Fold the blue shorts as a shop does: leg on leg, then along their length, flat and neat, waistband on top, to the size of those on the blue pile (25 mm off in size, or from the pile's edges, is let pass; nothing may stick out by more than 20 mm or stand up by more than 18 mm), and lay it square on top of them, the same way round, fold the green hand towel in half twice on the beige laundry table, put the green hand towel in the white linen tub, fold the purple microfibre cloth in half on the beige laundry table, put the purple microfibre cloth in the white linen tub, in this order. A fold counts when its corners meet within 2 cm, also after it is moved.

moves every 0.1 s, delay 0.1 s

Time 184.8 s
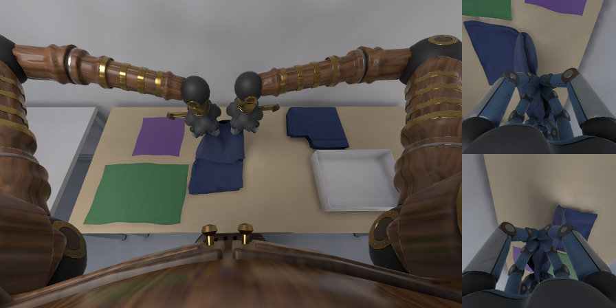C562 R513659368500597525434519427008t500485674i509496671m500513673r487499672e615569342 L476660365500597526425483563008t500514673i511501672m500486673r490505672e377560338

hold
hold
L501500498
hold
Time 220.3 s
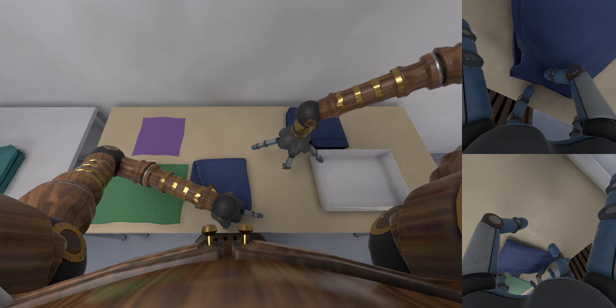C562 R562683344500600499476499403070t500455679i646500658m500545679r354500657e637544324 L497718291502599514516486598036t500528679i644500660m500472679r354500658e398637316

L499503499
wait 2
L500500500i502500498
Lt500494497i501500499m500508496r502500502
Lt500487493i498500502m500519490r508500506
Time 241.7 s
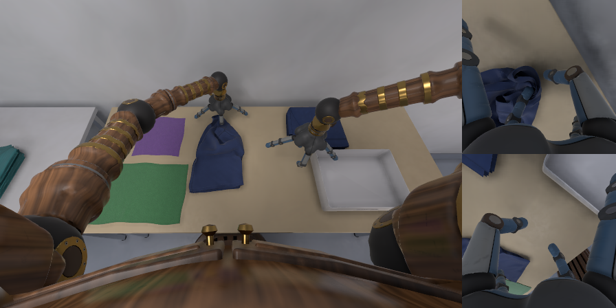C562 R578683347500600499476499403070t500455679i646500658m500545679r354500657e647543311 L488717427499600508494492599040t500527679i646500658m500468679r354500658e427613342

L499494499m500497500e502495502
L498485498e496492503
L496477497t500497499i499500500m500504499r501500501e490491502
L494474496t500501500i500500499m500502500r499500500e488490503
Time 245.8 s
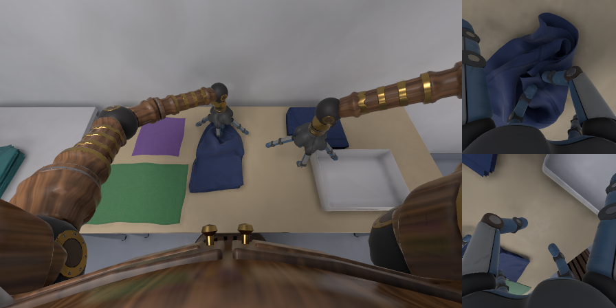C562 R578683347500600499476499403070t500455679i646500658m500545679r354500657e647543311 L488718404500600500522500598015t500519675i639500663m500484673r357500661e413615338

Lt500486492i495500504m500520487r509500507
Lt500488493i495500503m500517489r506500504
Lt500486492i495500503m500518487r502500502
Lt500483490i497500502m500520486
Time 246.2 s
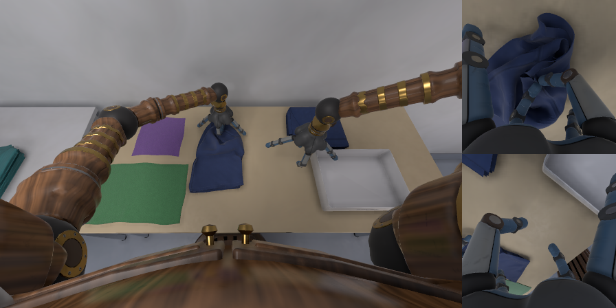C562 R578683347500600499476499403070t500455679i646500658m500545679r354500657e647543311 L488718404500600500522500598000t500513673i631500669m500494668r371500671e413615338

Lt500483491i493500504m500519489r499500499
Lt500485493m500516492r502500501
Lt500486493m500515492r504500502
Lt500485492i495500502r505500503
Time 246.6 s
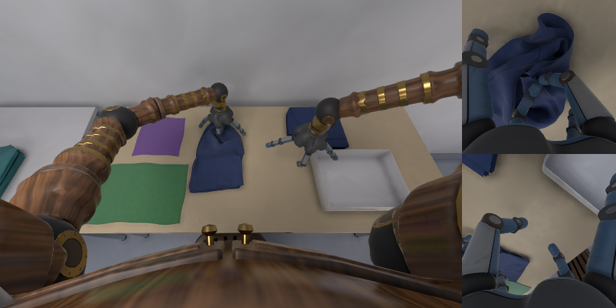C562 R578683347500600499476499403070t500455679i646500658m500545679r354500657e647543311 L488718404500600500522500598000t500512676i625500673m500494671r372500671e413615338

Li495500502m500515491r505500503
Lt500483489i496500502m500519487r504500502
Lt500478484i496500502m500528479r502500501
Lt500477483m500529477r502500501
Li497500501r502500501
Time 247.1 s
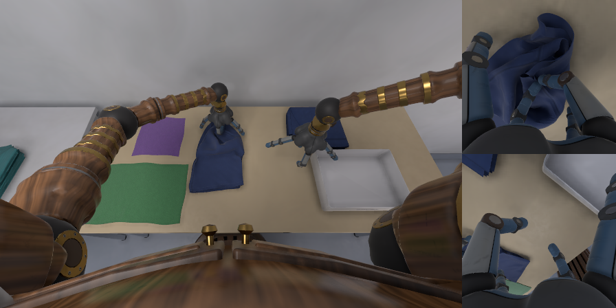C562 R578683347500600499476499403070t500455679i646500658m500545679r354500657e647543311 L488718404500600500522500598000t500511676i618500676m500494673r378500675e413615338

Lm500529476
hold
Lr502500500
hold
Lr502500501
Lr503500501
hold
L500498499
L500493500501501499500
L501487501501502499500
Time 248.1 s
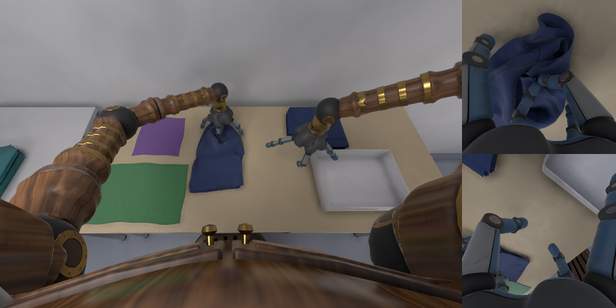C562 R578683347500600499476499403070t500455679i646500658m500545679r354500657e647543311 L488717404500600500522500598000t500511676i616500677m500494673r385500677e413615338

L502483502501503499500
L503482504502503499500
L505483506502504499500e502489506
L507485507502505499500
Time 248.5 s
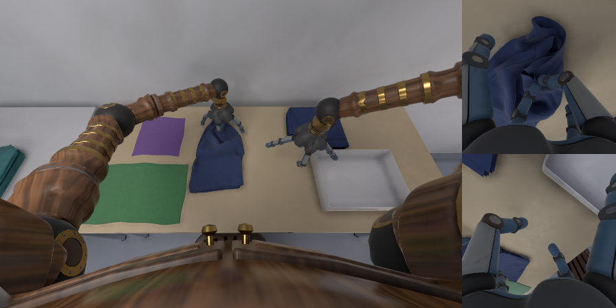C562 R578683347500600499476499403070t500455679i646500658m500545679r354500657e647543311 L490711405502600502526498597000t500511676i616500677m500494673r385500677e411613339

L511487509502505499500
L514488512503506499500
L516490515503506499500
L517493516503506499500
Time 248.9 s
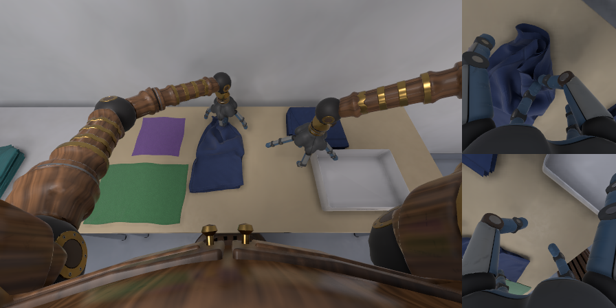C562 R578683347500600499476499403070t500455679i646500658m500545679r354500657e647543311 L495705410503600505534494594000t500511676i616500677m500494673r385500677e414609342

L517497516503506499500
L517501515503506498500
L515506514503506498500
L514510513503505499500
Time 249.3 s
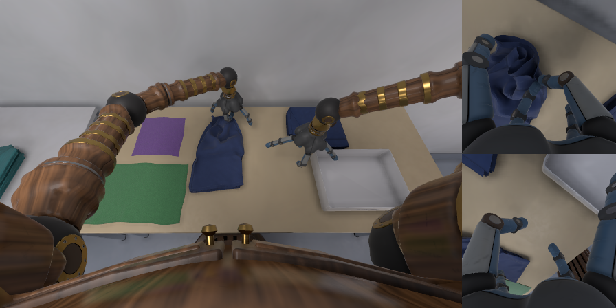C562 R578683347500600499476499403070t500455679i646500658m500545679r354500657e647543311 L503704418505600508542490590000t500511676i616500677m500494673r385500677e423607345

L513512512503505499500
L512512511503505499500
L509512509502504499500
L507512507502503500500
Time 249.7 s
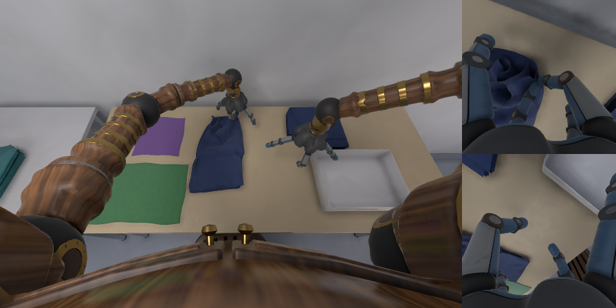C562 R578683347500600499476499403070t500455679i646500658m500545679r354500657e647543311 L509710424508599511549487586000t500511676i616500677m500494673r385500677e433608345

L505511506502502500500
L504509504501502500500
L501505502
hold
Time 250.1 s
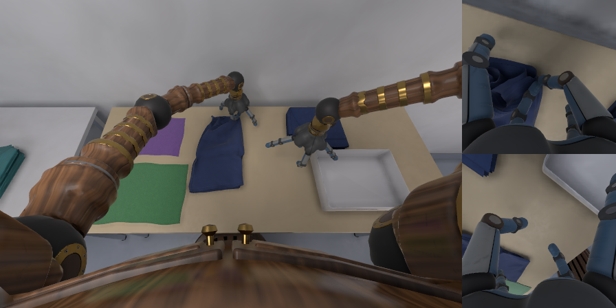C562 R578683347500600499476499403070t500455679i646500658m500545679r354500657e647543311 L512715427508599511553486584000t500511676i616500677m500494673r385500677e441610344

hold
hold
hold
Lm500528477
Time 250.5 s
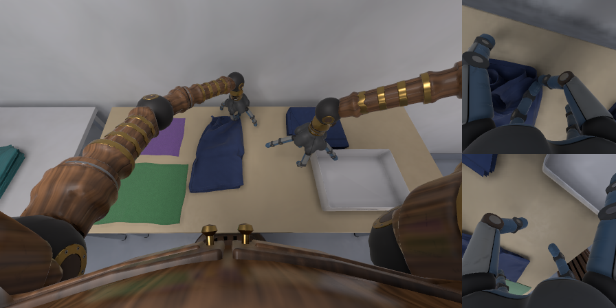C562 R578683347500600499476499403070t500455679i646500658m500545679r354500657e647543311 L512716427508599512553486584000t500511676i616500677m500494673r385500677e442610344

Lt500484489i508500496m500520485r492500496
Lt500497497i520500489m500502498r479500489
Lt500506502i520500488m500489505r476500486
Lt500508503i516500489m500487506r481500487
Li514500489m500487506r489500491
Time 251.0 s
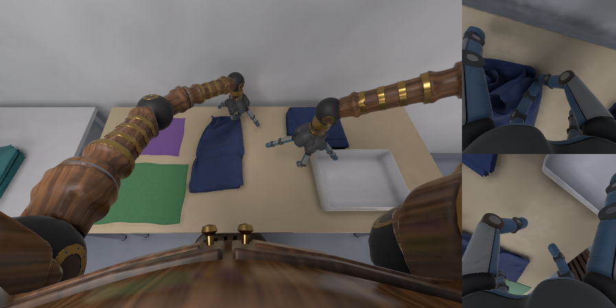C562 R578683347500600499476499403070t500455679i646500658m500545679r354500657e647543311 L512716427508599512553486584002t500513676i632500668m500492674r366500667e442610344

Lt500505501m500492502r493500494
L500499499t500503500
L500500499
L500500499t500503500m500496500
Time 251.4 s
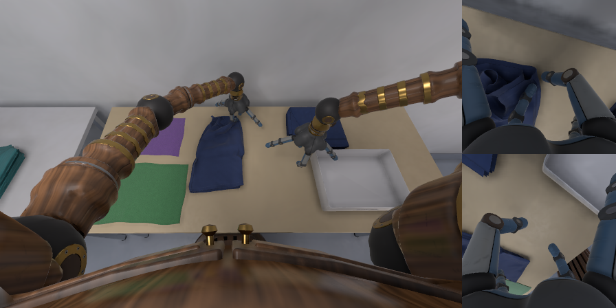C562 R578683347500600499476499403070t500455679i646500658m500545679r354500657e647543311 L512716427508599512553486584022t500521679i645500658m500479679r354500658e442610344

L500500498m500497500
L500500498t500505500m500495500
L500498499
L500490499
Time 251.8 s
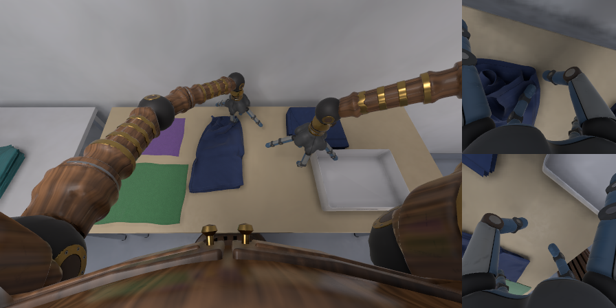C562 R578683347500600499476499403070t500455679i646500658m500545679r354500657e647543311 L513716427508599512553486584029t500525679i646500657m500476679r353500657e443610344

L499482498e497490505
L497477498
L496476498t500501500m500499500
L493480496499499500500m500499500
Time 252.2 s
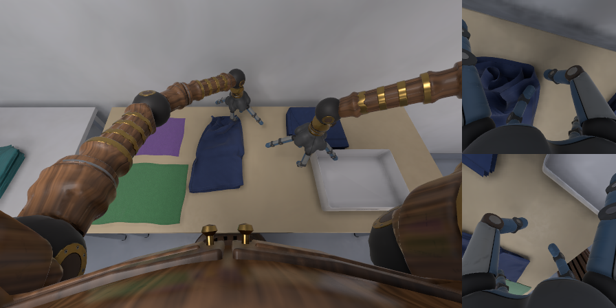C562 R578683346500600499476499403070t500455679i646500658m500545679r354500657e647543311 L513710427508599512553485584034t500527679i646500657m500473679r354500657e439607346

L489483496498497501500t500501500m500498500
L481485494498496501500t500501500
L473487493498495501500t500501500
L466489492497495501500t500501500
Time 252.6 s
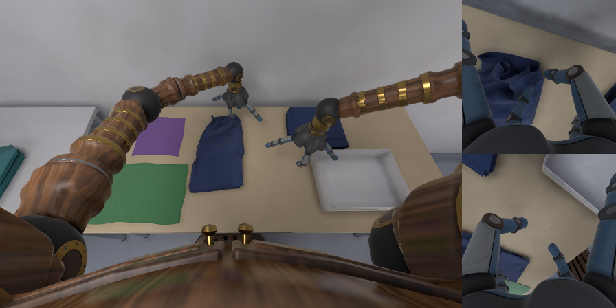C562 R578683347500600499476499403070t500455679i646500658m500545679r354500657e647543311 L508702426506599511550487586037t500528679i646500657m500472679r354500657e431604347

L464491491497495502500e476496498
L465494492497495502500e479496498
L468496493497495501500e483498498
L471499494496496501500
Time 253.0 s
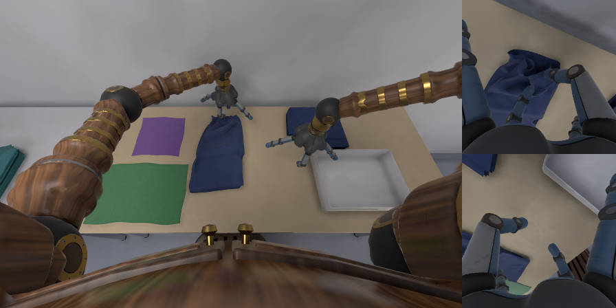C562 R578683347500600499476499403070t500455679i646500658m500545679r354500657e648543311 L493699423503600508543491590039t500529679i646500657m500471679r354500657e418603346

L475501496495497502500
L478502496495497502500
L483502497496497501500
L490501498
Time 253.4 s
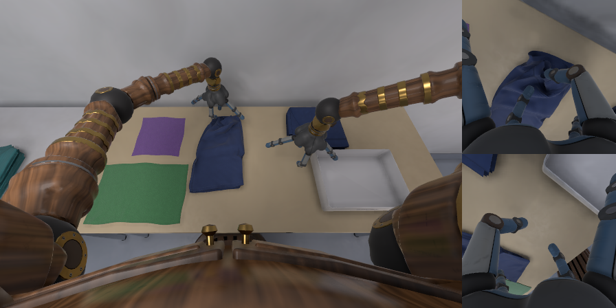C562 R578683347500600499476499403070t500455679i646500658m500545679r354500657e648543311 L482699421501600502538498592039t500529679i646500657m500471679r354500657e413603344

hold
hold
hold
L499499498500496500500
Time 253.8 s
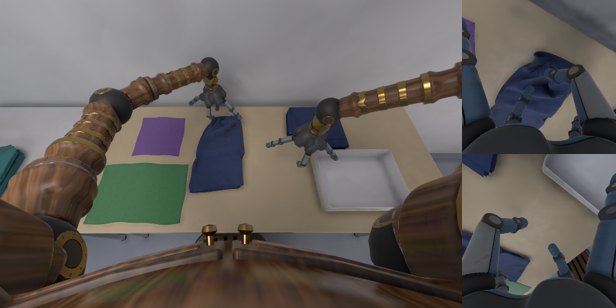C562 R578683347500600499476499403070t500455679i646500658m500545679r354500657e648543311 L480700421501600500537500593039t500529679i646500657m500471679r354500657e412603344

L499499498500491500500t500499500m500501500
L499500498500489500500m500500501
L499500498500488500500m500501500
L499500497500486500500
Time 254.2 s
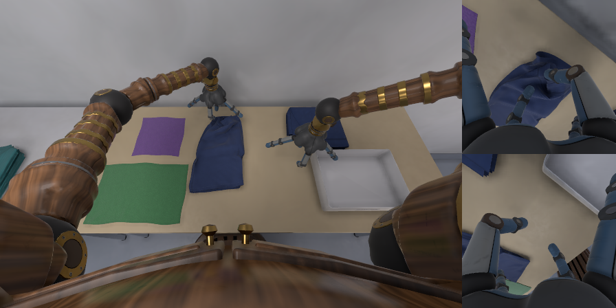C562 R578683347500600499476499403070t500455679i646500658m500545679r354500657e647543311 L480700421500600500524500597038t500528679i646500657m500471679r354500657e412604344

L500500497500485500500m500502499
L500501497500485500500t500499500m500501500e505501501
L500502497500485500500t500501500
L500502497500484500500t500497499i498500501m500505498r501500501
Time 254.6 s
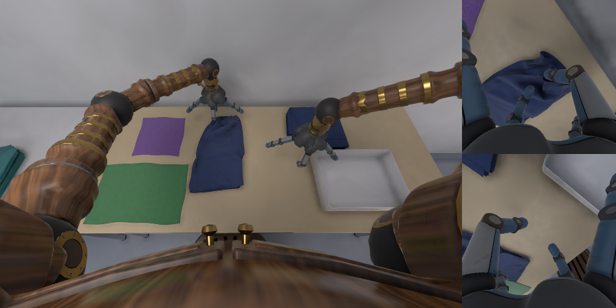C562 R578683347500600499476499403070t500455679i646500658m500545679r354500657e647543311 L480701420500600500501500600036t500528679i646500657m500473679r354500657e412605343

L500503496500483500500t500498500i501500500m500501500r501500500
L500503496500483500500t500497499i499500501m500505498r501500501
L501504496500484500500t500500501i501500499m500499501r499500499
L501505496501484500500t500498499i499500501m500504499r498500498
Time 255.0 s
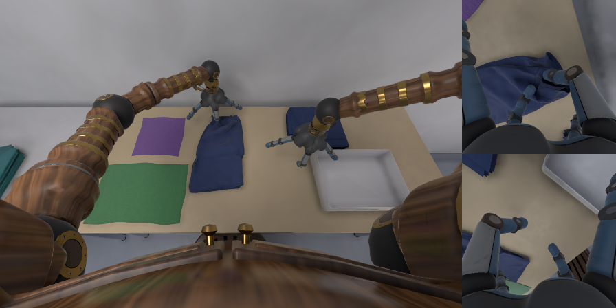C562 R578683347500600499476499403070t500455679i646500658m500545679r354500657e647543311 L480702419500600500475500597030t500526678i645500658m500476678r357500660e412607342

L501505496501483500500t500499500i501500499m500499501r498500498
L501505496500484500500t500497499i500500501m500503499r499500499e506503500
L501506496500485500500t500500501i501500500m500499501r497500497
L501507496500485500500t500499500i499500501m500503499r498500498
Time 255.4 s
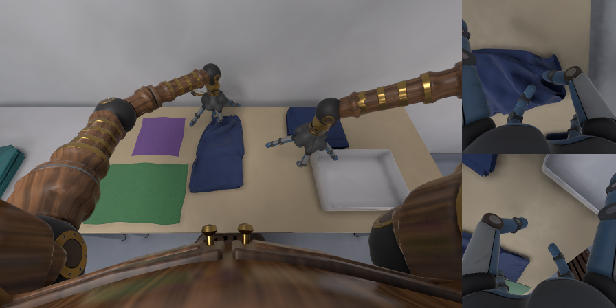C562 R578683347500600499476499403070t500455679i646500658m500545679r354500657e647543311 L481705418500600500452500588027t500524678i646500657m500477678r357500660e413610341

L501510496500485500500t500500501i499500500m500499501r497500497
L502515496500486500500i501500499r495500496
L502519496500488500500i503500497
L503521496500489500500i503500497r497500497
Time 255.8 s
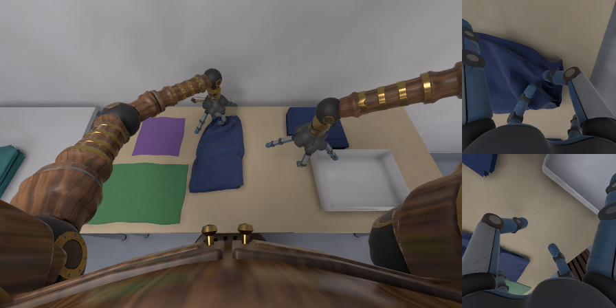C562 R578683347500600499476499403070t500455679i646500658m500545679r354500657e647543311 L482711417500600500433500574027t500524679i642500661m500477679r356500659e415613340

L502520496500490500500i505500496
L500511497
L499503498501499500500
Li503500497
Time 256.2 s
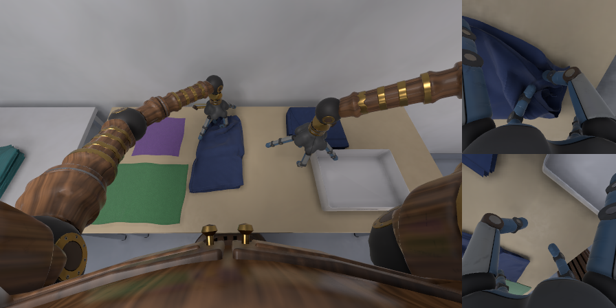C562 R578683347500600499476499403070t500455679i646500658m500545679r354500657e647543311 L483718416500600500425500566028t500524679i645500659m500477679r354500657e419618338

Lt500498500i501500499m500502500
Lt500494497i499500500m500509496r502500502
Lt500488494i496500503m500518491r507500506
Lt500486492i493500505m500520488r507500506
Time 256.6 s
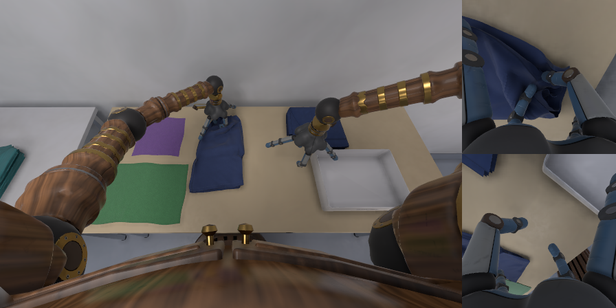C562 R578683347500600499476499403070t500455679i646500658m500545679r354500657e647543311 L483718416500600500425500567018t500519677i642500661m500482677r355500658e418618338

Lt500488494i494500504m500516490r508500506
Lt500487492i497500502m500517488r508500506
Lt500485490i499500501m500520485r508500506
Lt500483488i501500499m500523482r508500505
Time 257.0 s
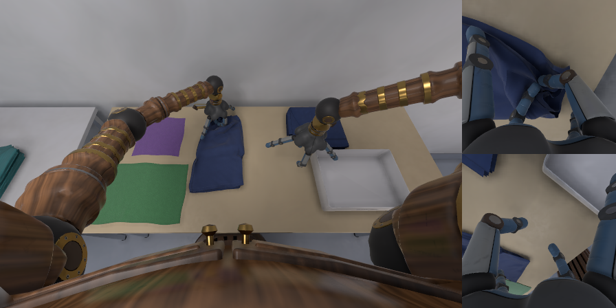C562 R578683347500600499476499403070t500455679i646500658m500545679r354500657e647543311 L483718416500600500425500567000t500511673i629500671m500492671r365500666e418618338

Li501500499m500524482r508500505
Lr508500505
Lt500483488r508500505
Lt500482488r507500504
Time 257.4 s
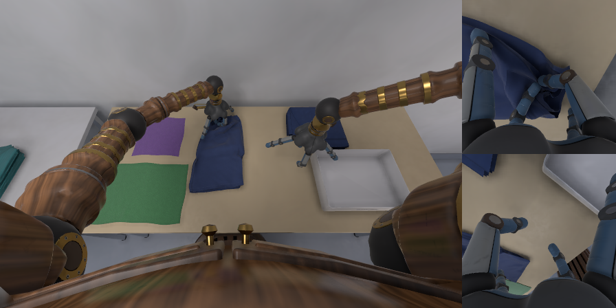C562 R578683347500600499476499403070t500455679i646500658m500545679r354500657e647543311 L483718416500600500425500567000t500511673i625500673m500493671r375500673e418618338

Li504500497
Lm500525481
Lt500482487r502500501
hold
Lt500481487
Lr501500500
hold
Lm500526480r501500500
Lr502500501
L499498499
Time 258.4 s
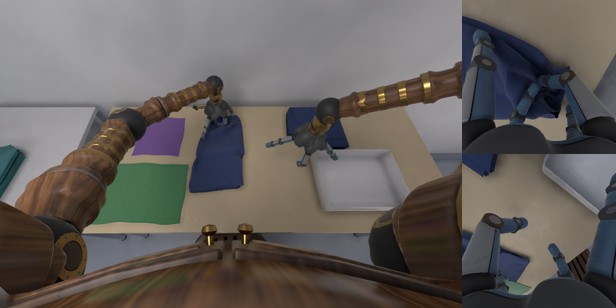C562 R578683347500600499476499403070t500455679i646500658m500545679r354500657e647543311 L483718416500600500425500567000t500511674i623500675m500493672r383500676e418618338

L499495499
L498491499
L497489500
L496489500e499493504
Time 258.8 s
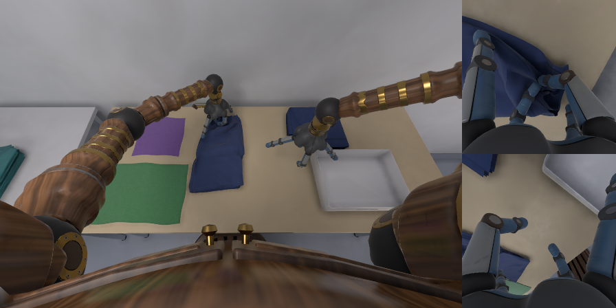C562 R578683347500600499476499403070t500455679i646500658m500545679r354500657e647543311 L483716416500600500425500567000t500511674i623500675m500493672r384500677e417617338

L495491501500499499500
L493494502
L491496504500498500500
L488496505500498500500
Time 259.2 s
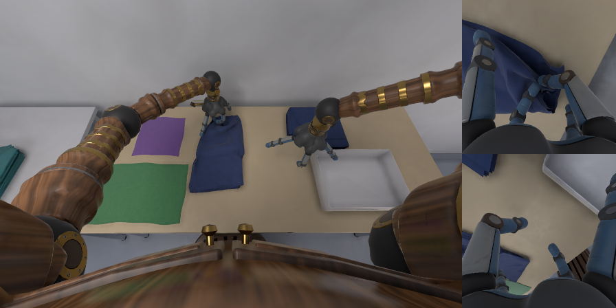C562 R578683347500600499476499403070t500455679i646500658m500545679r354500657e647543311 L481713417501600500425500566000t500511674i623500675m500493672r384500677e415615339

L486497506500498500500
L486498506500497500500
L488500505
L489501504500498500500i506500496
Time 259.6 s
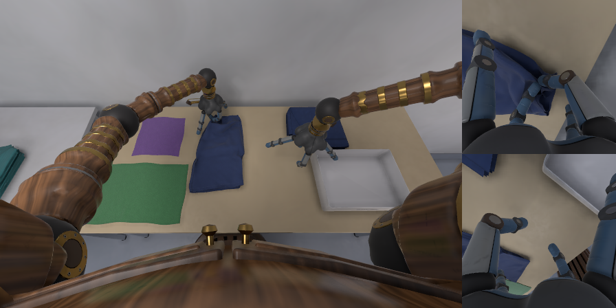C562 R578683347500600499476499403070t500455679i646500658m500545679r354500657e647543311 L475712420500600500422500563000t500511674i623500675m500493672r384500677e414614339

L490503503500498500500
L492505502501498500500
L493506502501498500500
L494505501
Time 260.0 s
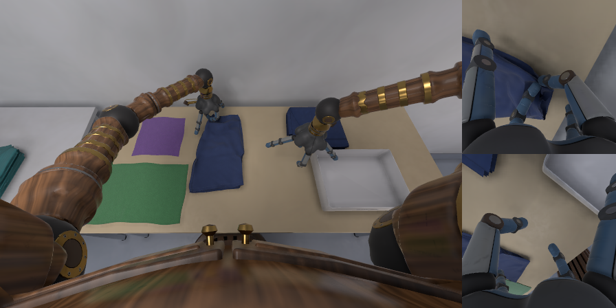C562 R578683347500600499476499403070t500455679i646500658m500545679r354500657e647543311 L472714422501600500420500560000t500511674i624500674m500493672r384500677e414615339

L496502500
hold
L499499499
hold
L499499499
L497500501
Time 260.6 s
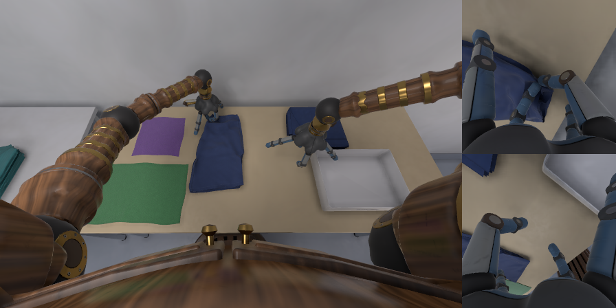C562 R578683347500600499476499403070t500455679i646500658m500545679r354500657e648543311 L471715423500600500420500560000t500511674i624500674m500493672r384500677e414615339

L496501502
L495501502
L496501502
L497500501t500487492m500517488r492500496
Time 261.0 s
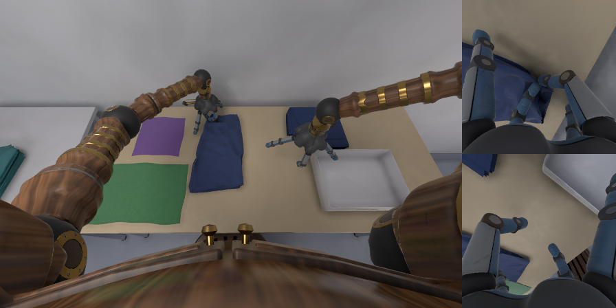C562 R578683347500600499476499403070t500455679i646500658m500545679r354500657e647543311 L469716424500600500420500560000t500511674i624500674m500493672r384500677e415615339

Lt500500499i512500492m499500500r480500488
L499499499t500509504i518500487m500487506r479500487
Lt500511505i517500488m500485507r484500489
Li510500492m500486506r487500490
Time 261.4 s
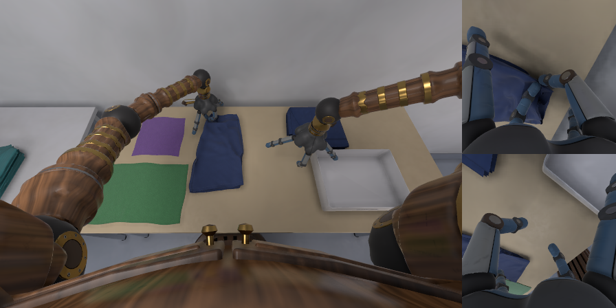C562 R578683347500600499476499403070t500455679i646500658m500545679r354500657e647543311 L469716425500600500420500560004t500514675i632500669m500490674r368500668e415615339

Lt500505501r491500493
L499499499t500503500i506500495
L498499499m500499500
L498499499t500503500m500497500
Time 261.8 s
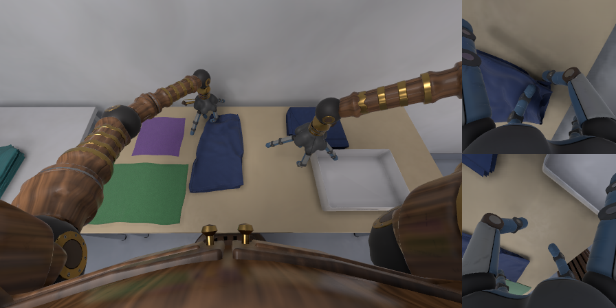C562 R578683347500600499476499403070t500455679i646500658m500545679r354500657e648543311 L469716425500600501420500560027t500524679i643500661m500477679r354500658e415615339

L498499499t500502500m500498500
L498499499t500504500m500495500
L498498499
L498492499
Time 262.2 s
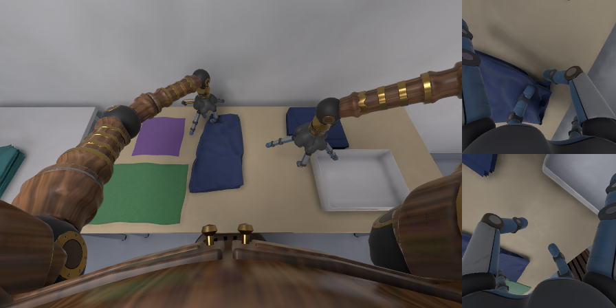C562 R578683347500600499476499403070t500455679i646500658m500545679r354500657e648543311 L468716425500600501420500560033t500527679i646500658m500474679r354500658e415615339

L498486499
L497482498e496491504
L495480497t500501500m500499500
L494479496
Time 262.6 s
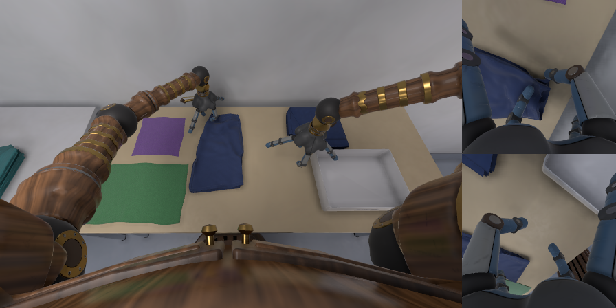C562 R578683346500600499476499403070t500455679i646500658m500545679r354500657e647543311 L468711425500600501420500560038t500529679i646500658m500471679r354500658e412613339

L494480495499501500500
L492481492499502500500
L491482489500502500500
L488483486500502500500
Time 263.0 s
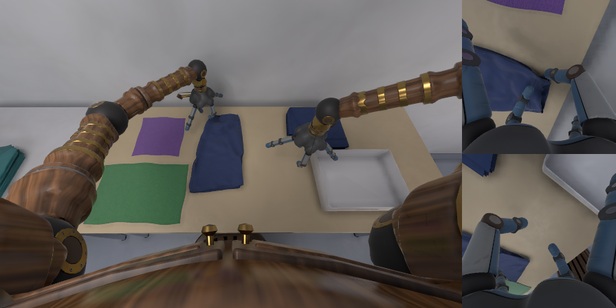C562 R578684347500600499476499403070t500455679i646500658m500545679r354500657e648544311 L465703423500600500421500561040t500530679i646500658m500470679r354500658e405611339

L487484483499503500500
L487487481499503499500e480497493
L487490482
L487492484499502500500
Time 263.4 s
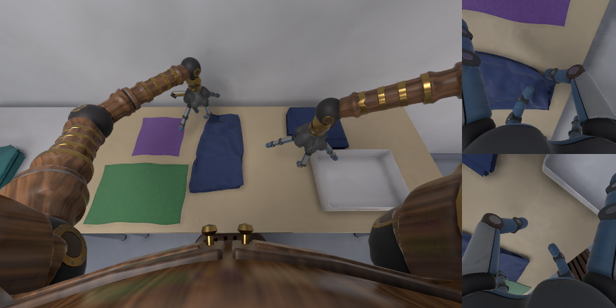C562 R579683347500600499476499403070t500455679i646500658m500545679r354500657e648543311 L460696416500600501423500564040t500530679i646500658m500470679r354500658e395610335

L490493486
L494496491
hold
hold
